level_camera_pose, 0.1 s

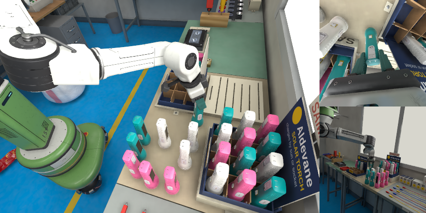R 96 509 419, 30 95 6, -20 0 98, 38. Base. Camera 630, -8 78 62, 99 11 0
R524627355530595506480500598038 B500500500

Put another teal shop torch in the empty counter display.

R524621355530595506482500598028
